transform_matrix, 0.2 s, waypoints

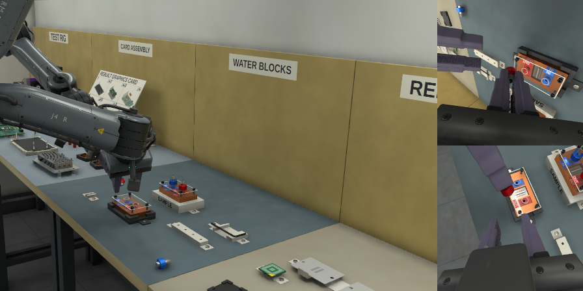R 233 -70 117, 21 60 -78, 97 -21 10, 34. L 247 8 117, 21 -63 -75, 14 78 -61, 10. Base. Camera -278 -1084 505, 59 76 -25, 79 -61 3
right matrix: 0.107 0.972 0.207 0.233 0.774 -0.212 0.597 -0.070 0.624 0.096 -0.775 0.117; gripper: 0.034
left matrix: -0.967 0.142 0.213 0.247 -0.023 0.779 -0.626 0.008 -0.255 -0.610 -0.750 0.117; gripper: 0.010
base: 0.000 0.000 0.000

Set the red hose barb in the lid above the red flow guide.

right matrix: 0.408 0.898 0.168 0.229 0.756 -0.435 0.489 -0.118 0.512 -0.072 -0.856 0.108
left matrix: -0.988 -0.016 0.156 0.264 -0.088 0.881 -0.465 -0.001 -0.130 -0.473 -0.871 0.113; gripper: 0.000
